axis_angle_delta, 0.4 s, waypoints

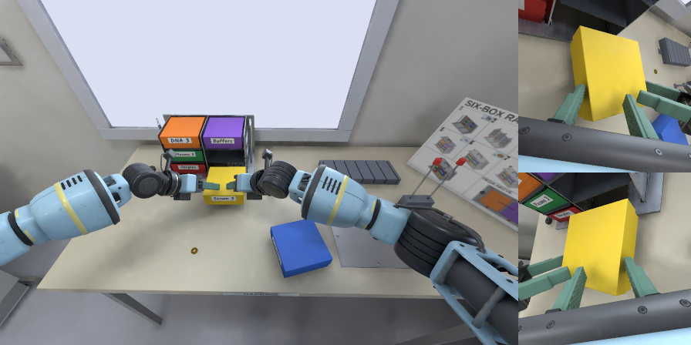R 601 65 96, 49 55 -67, 32 -83 -45, 56. L 599 161 96, 48 -57 -66, -35 -82 45, 56. Base. Head 0 44. Camera 153 0 593, 72 0 -69, 0 -100 0

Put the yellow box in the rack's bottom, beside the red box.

right position: -0.2 0.9 0.4; rotation: 0.80 -0.17 0.58 1.8; gripper: 5.5
left position: -0.2 -0.9 0.2; rotation: -0.70 -0.02 -0.71 1.7; gripper: 5.5
base: 1.4 0.9 0.0
head: -0.1 0.0
